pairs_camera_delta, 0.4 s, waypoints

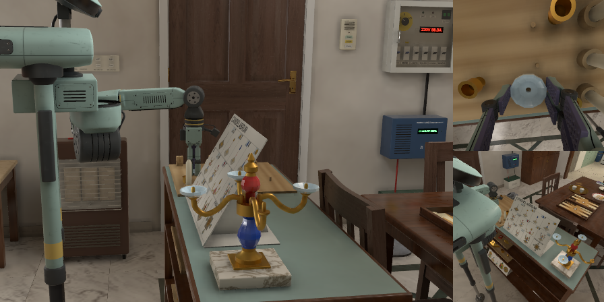R -110 60 1929, -1 98 21, 3 21 -98, 53. Base. Camera 515, 2 -98 -21

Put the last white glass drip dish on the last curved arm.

position x=+11 y=-84 z=-65 rotation rx=-0.1 ry=-1.9 rz=-0.2 grip=-10 | base forward=+0 left=+0 turn_left=+0.0
